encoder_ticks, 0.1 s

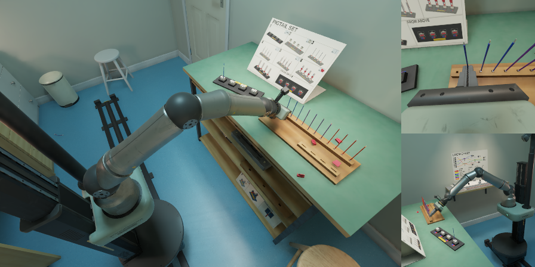R joints 16 50 18 76 1 1 -17, 849 -43 55, 82 8 -56, 9 -100 0, 2. Torso joints 377. Base. Camera 224 -435 697, 26 58 -77, 87 -49 -8
2234,2613,2255,2913,2054,2060,1855,2,377,0,0,2048

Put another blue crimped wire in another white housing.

2232,2603,2253,2909,2056,2073,1858,0,377,0,0,2048
